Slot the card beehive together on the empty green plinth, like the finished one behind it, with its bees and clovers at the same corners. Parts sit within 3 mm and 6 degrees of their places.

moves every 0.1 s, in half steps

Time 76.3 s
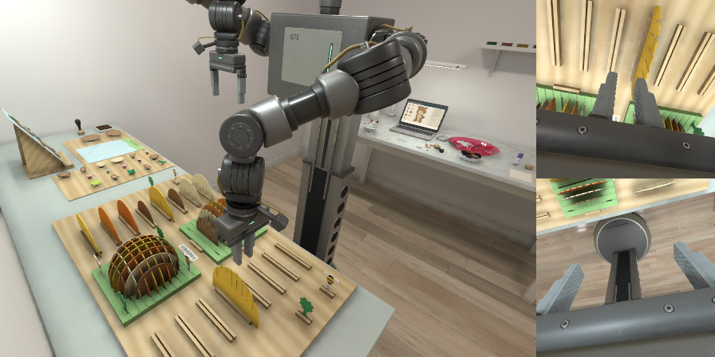C529 R475551468500600500429500570110e428467506 L493614365500600500430500429022e546515373

hold
hold
hold
hold
L492500494
L484502485
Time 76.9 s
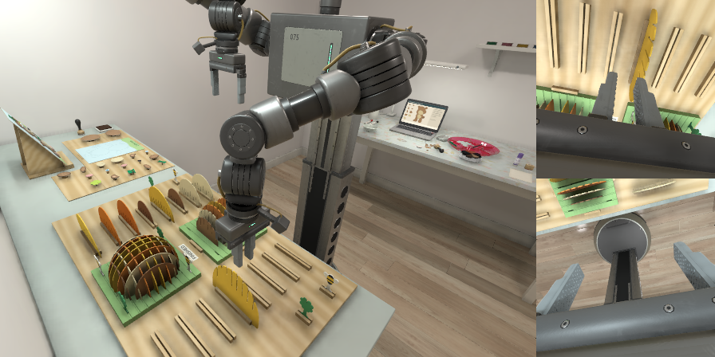C529 R475551468500600500429500570110e428467506 L493614363500600500430500429022e546515373

L474508477
L472516474
L478534482
L491546490
L500548497
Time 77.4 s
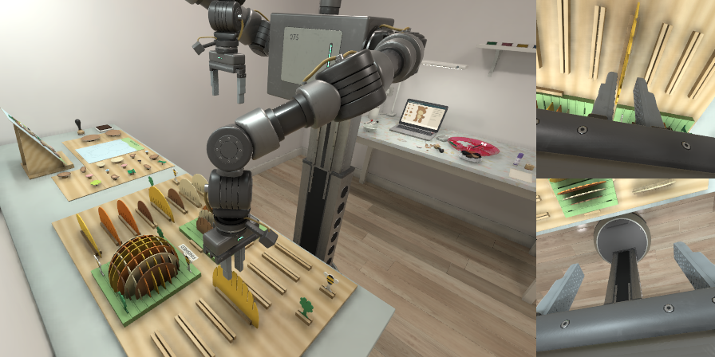C529 R474551468500600500429500570110e428467506 L488619359500600500430501429022e539521379

L500534500
L501518501
L500506500
hold
L500500500500500500478
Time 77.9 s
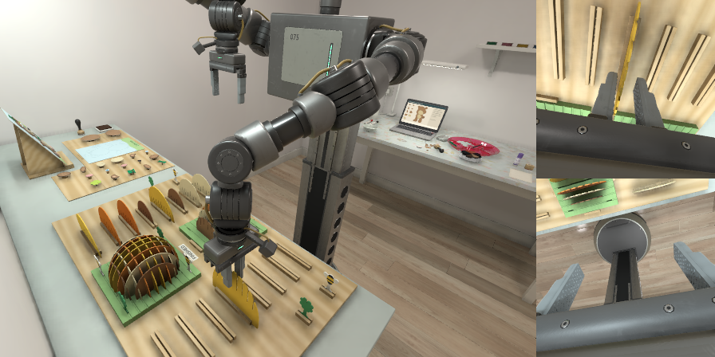C529 R475551468500600500429500570110e428467506 L488624358500600500430500429022e538525380

hold
hold
hold
hold
hold
hold
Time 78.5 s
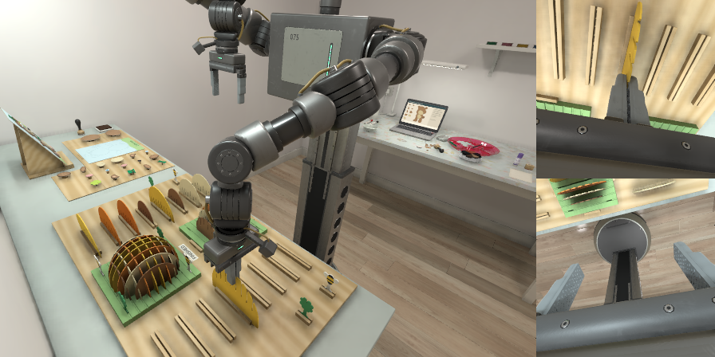C529 R475551468500600500429500570110e428467506 L488624358500600500430500429001e538525380

hold
L501488501e502486496
L501472501e507472493
L500444500e511456488
L500422503e515442484
L498402515e518428484
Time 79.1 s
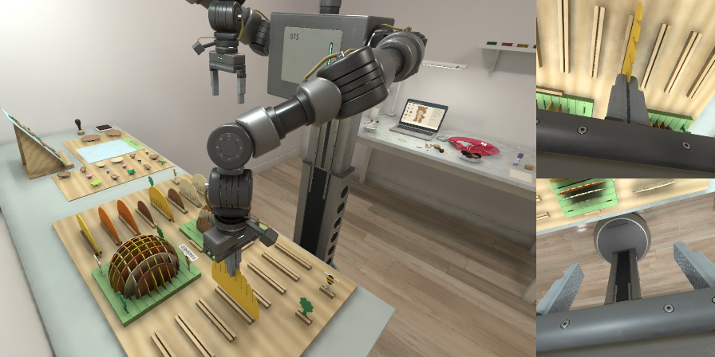C529 R475551468500600500429500570110e428467506 L488617358500600500430500429001e540517378

L495398531e516424488
L490402552
L487420573
L484436590
L480452601
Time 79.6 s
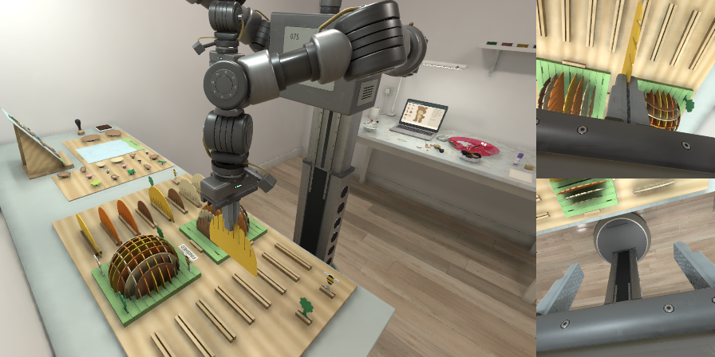C529 R475551468500600500429500570110e428467506 L486595370500600500430500429001e543502376

L480472609
L478484611e470484524
L479492612e458478534
L478494613e455476540
L478496616
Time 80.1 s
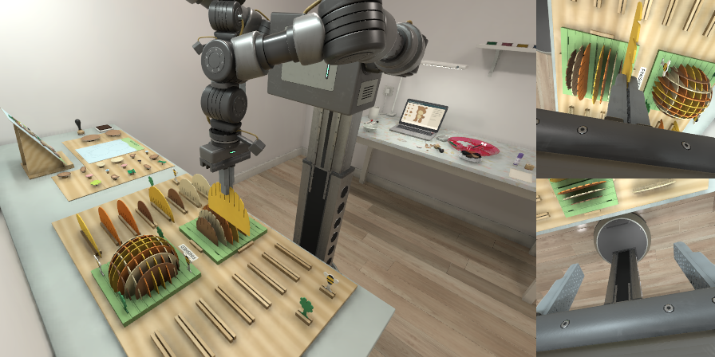C529 R475551468500600500429500570110e428466506 L481589398500600500430500429001e535497383

L479500612
L480504609
L483512598
L486530577
L490550549
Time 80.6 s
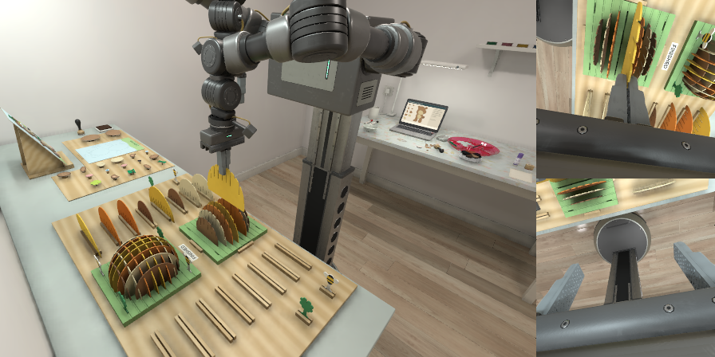C529 R475551468500600500429500570110e428467506 L476591422500600500430500429001e524499393

L496578525
L498596507e485564508
L501602499e490568509
L500592497e495572507
L500570500
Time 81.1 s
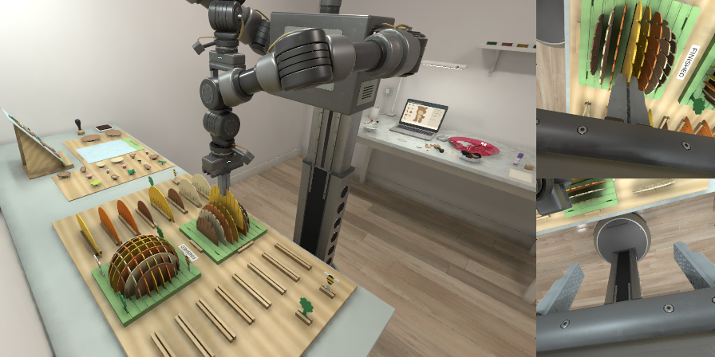C529 R475551468500600500429500570110e428466506 L475613426500600500430500429001e520515396

L501546501
L500520500
hold
hold
hold
L500502500
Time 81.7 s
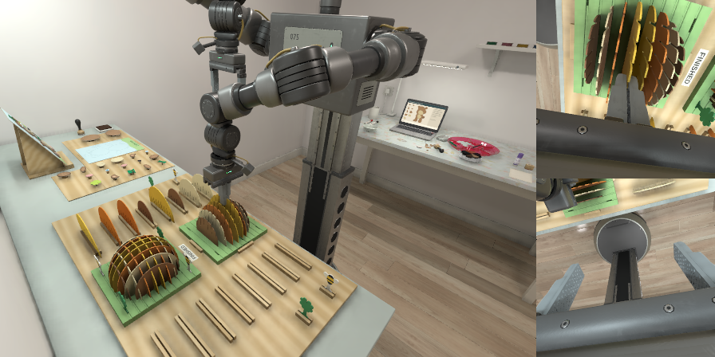C529 R475551468500600500429500570110e428467506 L475619426500600500430500429001e520520397

L500506500
L500510500
L500512500
L500512500
L501512499
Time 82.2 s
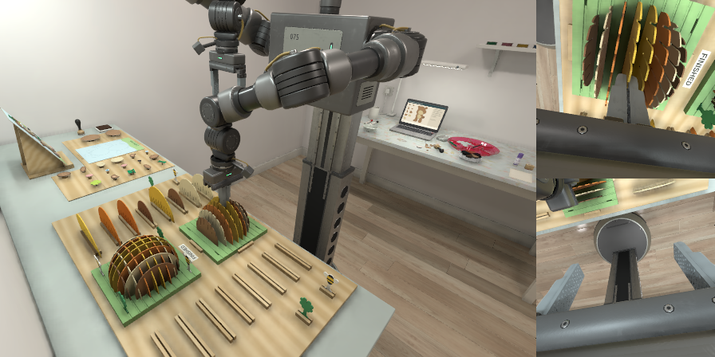C529 R475551468500600500429500570110e428467506 L475621426500600500430500429001e520522397

L500512500
L500514500
L500512500
hold
hold
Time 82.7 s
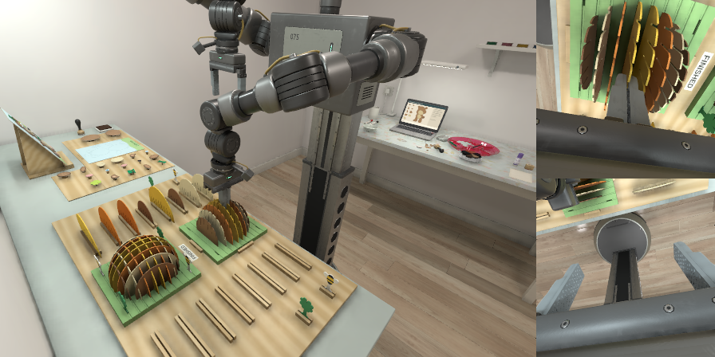C529 R475551468500600500429500570110e428467506 L475623426500600500430500429001e520523398

L500500500
hold
hold
hold
L500500500500500500510
L500500500500500500508
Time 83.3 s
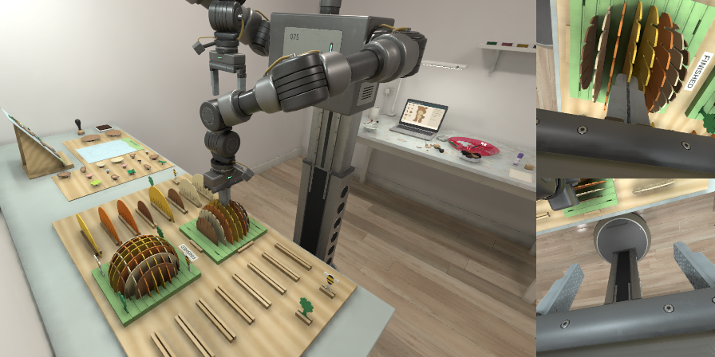C529 R475551468500600500429500570110e428467506 L475623426500600500430500429001e520523398

hold
hold
R500500500500502500460
R493508498500518500460e503492503 L500494500
R486518496500540500460e503492506 L501486501
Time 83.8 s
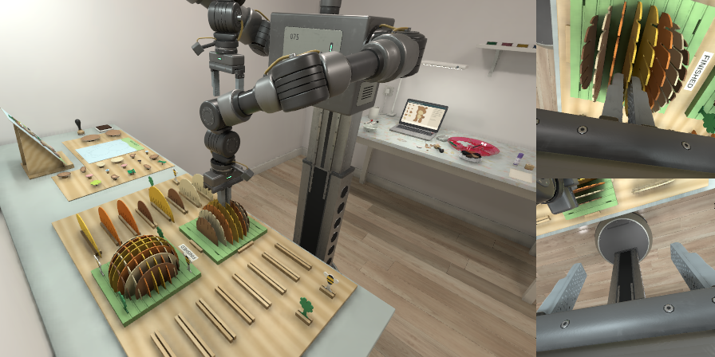C529 R474552468500600500434500575096e428466506 L475623426500600500430500429008e520523398

R474532491500568500460e493508504 L501468501
R467544490500590500460e487520501 L503450500
R460550488500602500460e489518499 L506440495
R460552488499608501461e489522499 L516444488500500500514
R460550488499608501500e483532499 L535460477
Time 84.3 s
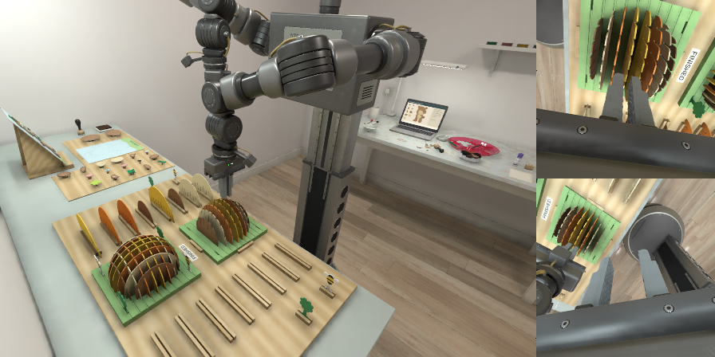C529 R465563465500600500505500600025e426469506 L477611425500600500430500429008e521515394

R462550488500608500500e477544499 L555476462
R460550488500608500500e479542500 L569492452
R458552486500608500500 L578502446
R458552486499608501500 L582508445
R461550486499606501500 L582508445
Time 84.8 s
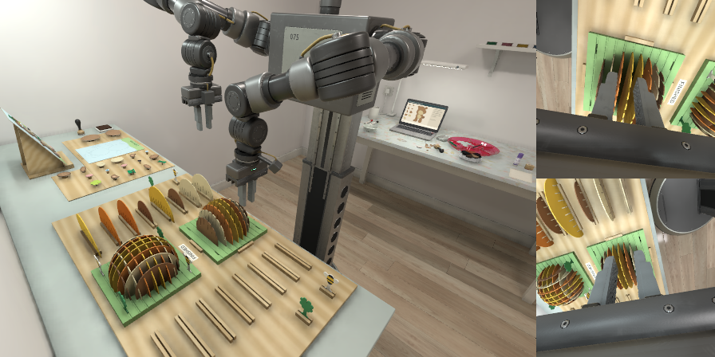C529 R456574462500600500576500565022e421480506 L493610414500600500430500429022e535513381

R461550489499606501500 L582508445
R461550489500608500500 L582508445e576498451
R461552489500608500500 L582510445e579494456
R460552488500608500500 L580508445
R460552488499608501500 L581508444
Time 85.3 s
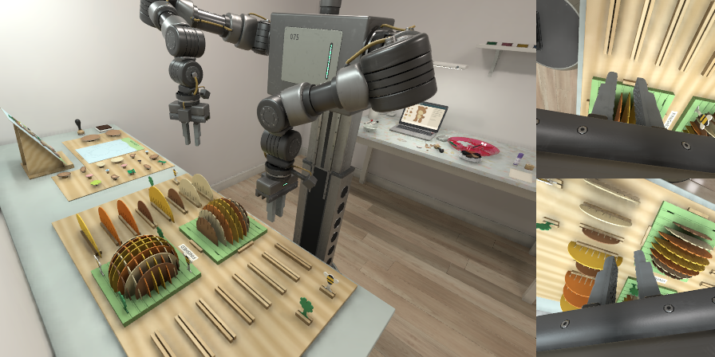C529 R447586460500600500598500481022e417492507 L512612401500600500430500429022e554512369

R460550488499608501500e492546500 L582508445
R460550488499606501500e493542501 L581510447
R460550488500606500500e494544500 L582510445
R460552488500608500500e493550504 L582512445
R460550488500608500500e494552503 L581512444
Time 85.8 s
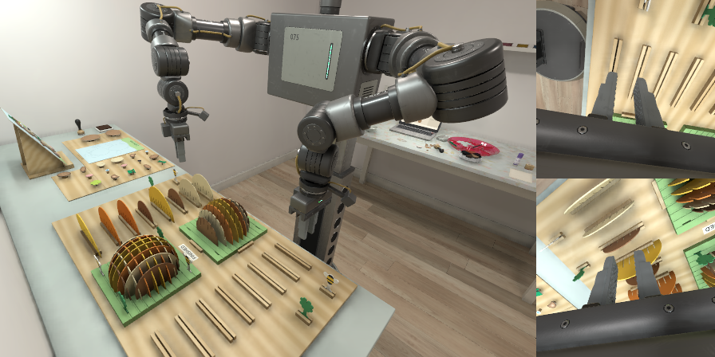C529 R436600456500600500537500407022e415504507 L534615386500600500430500429022e577513362

R460552488499608501500e496548501 L581516447
R460548488499606501500e496548498 L578518446
R460550488499606501500e500548500 L571524453
R461552489500608500500 L559528461
R465544488500594500500 L538524474
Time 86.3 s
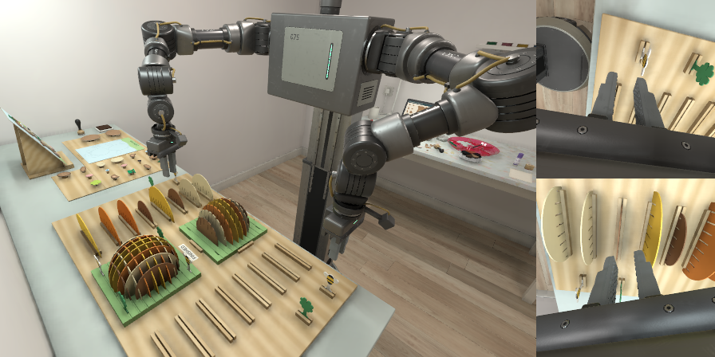C529 R426612453500600500451500413022e415516507 L551620375500600500430500429022e598515360

R472534493500572500500 L519522486
R483520496499544501500 L507514496
hold
L501500501
R501498499
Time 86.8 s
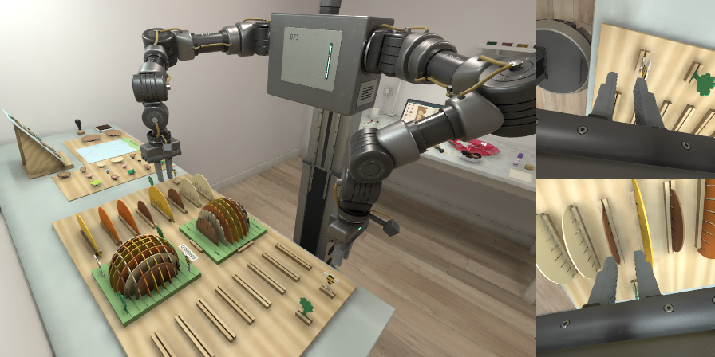C529 R423616453500600500430499429022e415521507 L553623374500600500430500429022e600517361

hold
hold
hold
R492502494
R484504488
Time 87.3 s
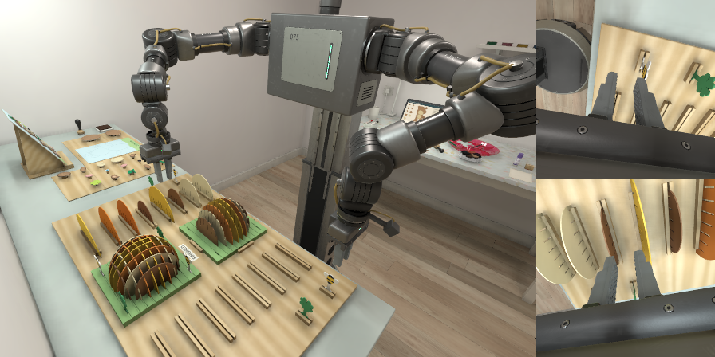C529 R422616451499600500430499429022e416521506 L553623374500600500430500429022e600517361

R474510477501500499500
R470518473
R477536480
R489548491
R497548500
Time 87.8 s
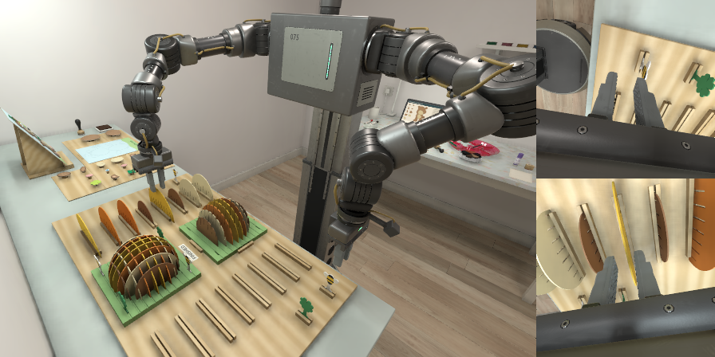C529 R418623447500600501430501429022e419525501 L553623374500600500430500429022e600517361

R499534501
R499520501
hold
hold
R501498501500500500478
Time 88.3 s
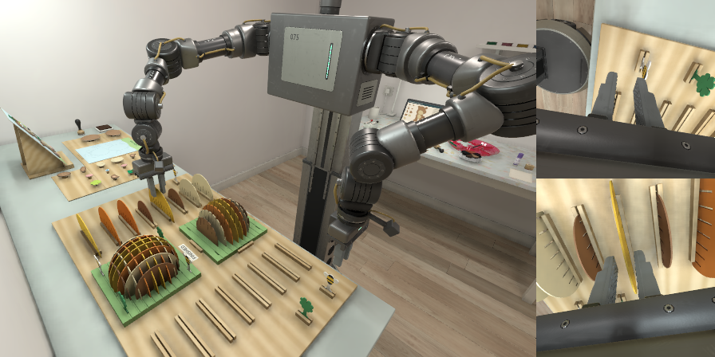C529 R417627447500600500430500429022e420529500 L553623374500600500430500429022e600517361

hold
hold
R500500500
hold
hold
hold
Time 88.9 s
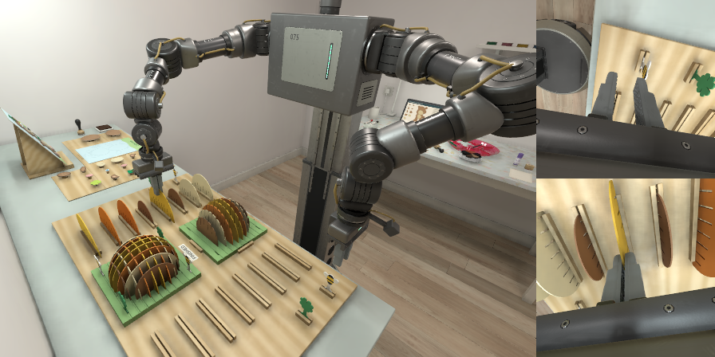C529 R418627447500600500430500429002e420528500 L553623374500600500430500429022e600517361

hold
R500488500
R500472500
R500444500
R503422500e487444506
R510410496500494500500
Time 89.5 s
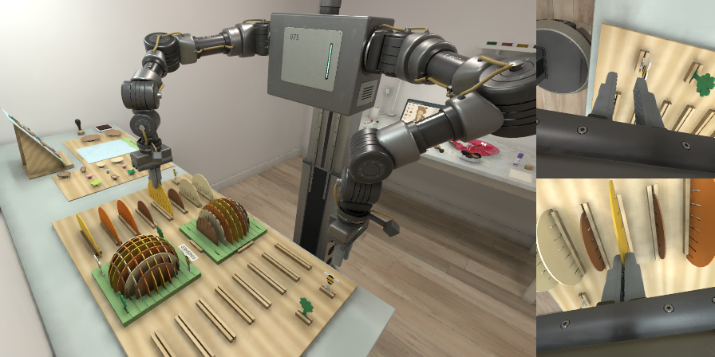C529 R417620447500600500430500429002e418523502 L553623374500600500430500429022e600517361

R523416490500484500500e497430494
R549432480500462500500e510436481
R571450471500440500500e520446466
R588464467500424500500e526460458
R594470464501420499500e533468449
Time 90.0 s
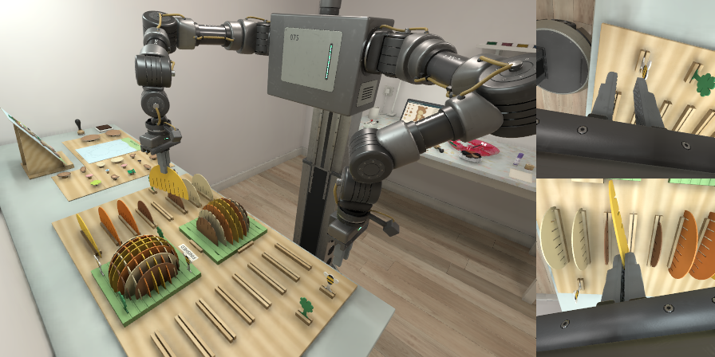C529 R430603442500600500459500409002e420509497 L553623374500600500430500429022e600517361

R597472462500420500500e540468443
R597474462500422500500e544474442 L500500500
R596478463500422500500e546474446
R596474463500422500500
R596472463500422500500
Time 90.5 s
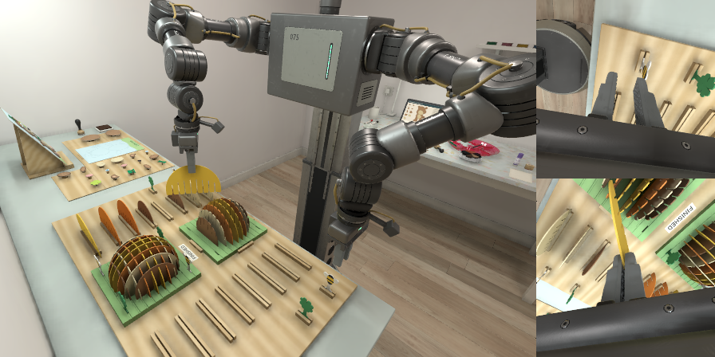C529 R453596433500600500525500403002e431501484 L553623374500600500430500429022e600517361

R594476464500426500500
R584486468500432497500
R568498474500440497500
R539512484500462500500
R520520493
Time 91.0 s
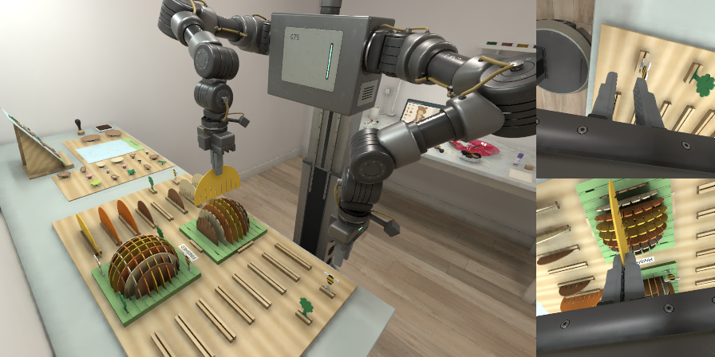C529 R471594426500600500569500427002e443498473 L553623374500600500430500429022e600517361

R504518499500498500500
hold
hold
hold
hold
R500504500
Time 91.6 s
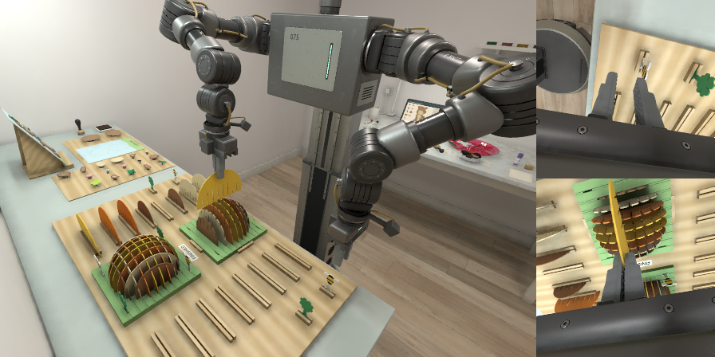C529 R472596426500600500571500430002e443500472 L553623374500600500430500429022e600517361

R499510501
R499526501
R500540500
R501550501
R500550500
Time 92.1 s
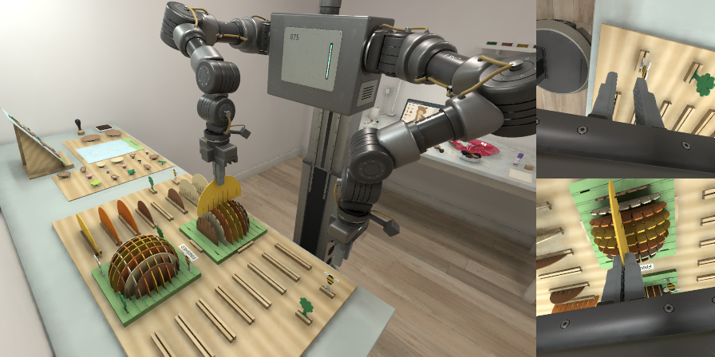C529 R472603426500600500571500430002e444505471 L553623374500600500430500429022e600517361

R500542500
R500532500
R499522501
R499520501e503510497
R500518500e503504495
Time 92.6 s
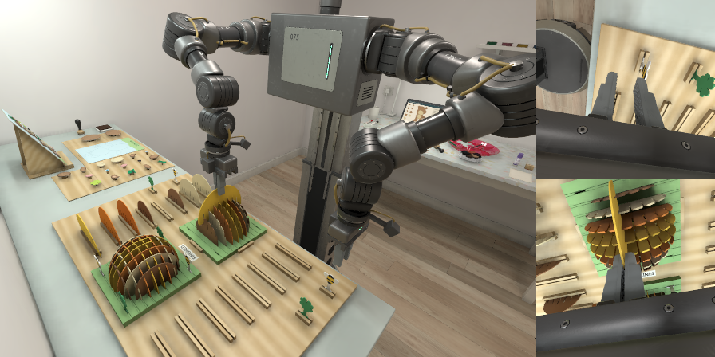C529 R472610426500600500571500430002e444510470 L553623374500600500430500429022e600517361

R500518500e503508495
R500512500
hold
hold
hold
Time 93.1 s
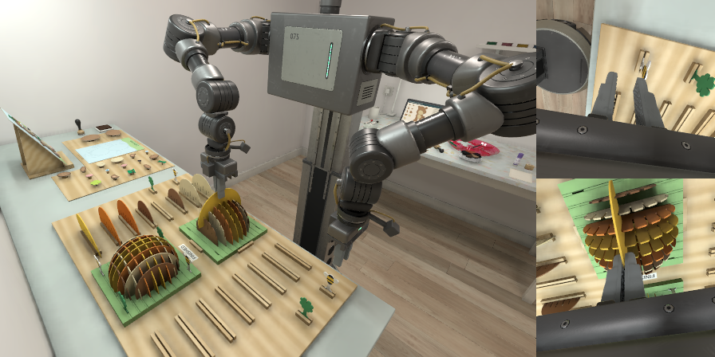C529 R472613426500600500571500430002e445511470 L553623374500600500430500429022e600517361

R501500501500500500510
R501500501500500500507
hold
R500500500
R500484500
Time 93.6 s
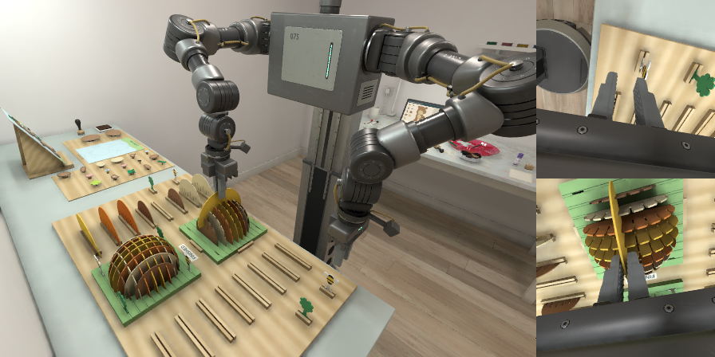C529 R472613426500600500571500430007e445511470 L553623374500600500430500429022e600517361

R500456500
R497446503
R491464511
R489498515
R492522509
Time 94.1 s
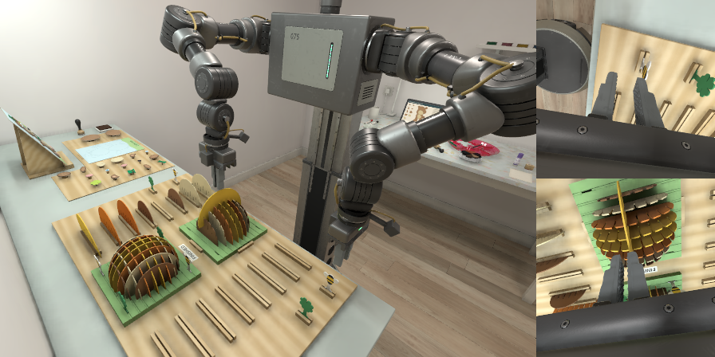C529 R471606428500600500571500430007e442506472 L553623374500600500430500429022e600517361

R498536504
R500538500
R500540500
R500538500
R500534500
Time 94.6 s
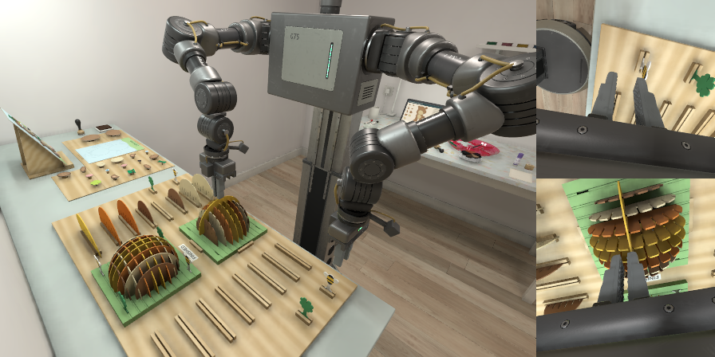C529 R471615428500600500571500430007e443513471 L553623374500600500430500429022e600517361

R500526500
R500516500
hold
hold
hold
hold
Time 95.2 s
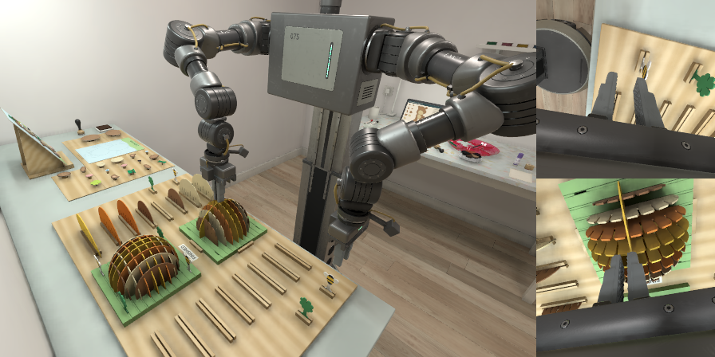C529 R471618428500600500571500430007e443515471 L553623374500600500430500429022e600517361

R500490500
R497478503500502500500
R488462511500512500500
R475456523500528500515
R458466540500550500500e451476541
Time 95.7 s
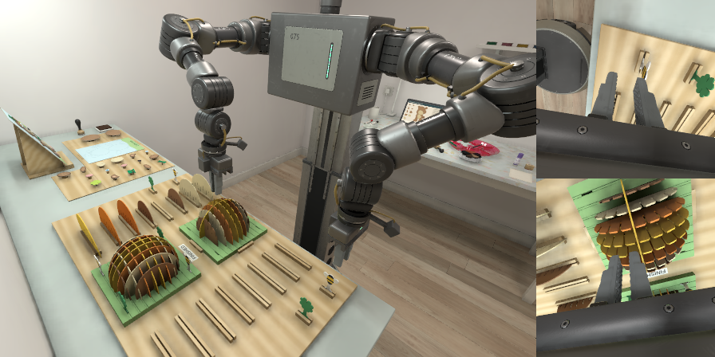C529 R468611430500600500562500422018e440511474 L553623373500600500430500429022e600517361

R442484555500568500500
R431500561500578500500
R430506563500580500500
R430508565500578500500
R427508568500574500500
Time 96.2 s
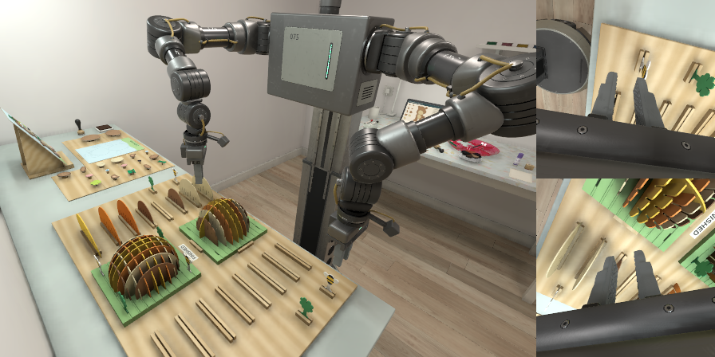C529 R453611443500600500509500400022e425512489 L552623374500600500430500429022e600517361

R422510572500572500500e446510580
R419514575500574500500
R427516568500578500500
R440518556500578500500
R460518536500568500500
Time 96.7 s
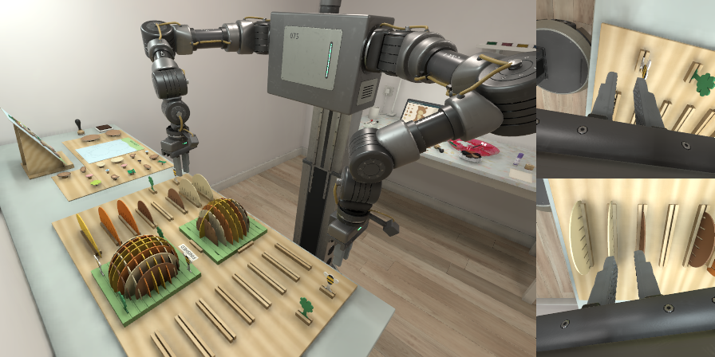C529 R435614461500600499443499418022e414516509 L552622374500600500430500429022e600517361

R476516521500550500500
R491510508501528499500
hold
hold
R501500501
hold
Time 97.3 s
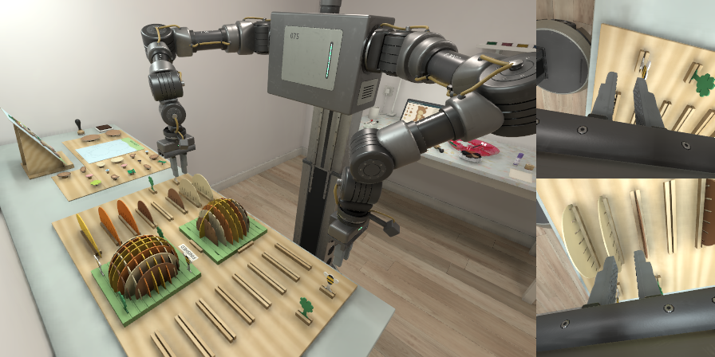C529 R433616462500600500430500429022e413519512 L553623374500600500430500429022e600517361

R499504499
R495510494
R488524487
R477538477
R476552476
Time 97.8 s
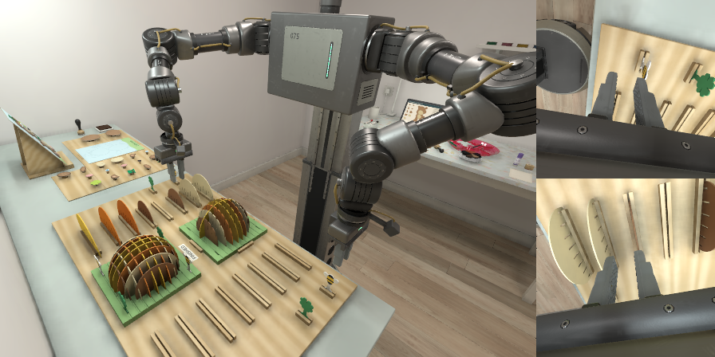C529 R430621459501600500430501429022e414522510 L553623374500600500430500429022e600517361

R480560480e514532477
R489556488
R493540495
R499522499
R500510500
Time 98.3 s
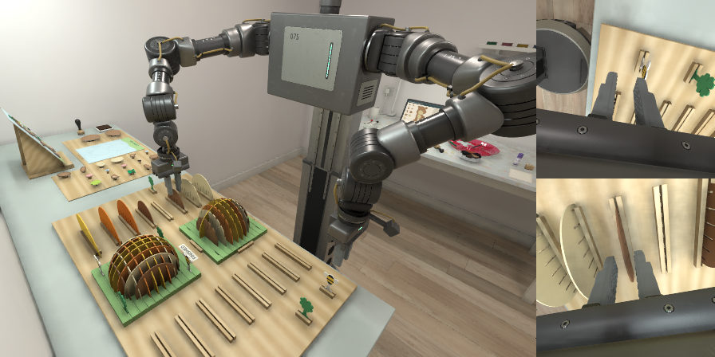C529 R428632457501600500430500429022e417528507 L553623374500600500430500429022e600517361

hold
hold
R500500500500500500478
hold
hold
hold
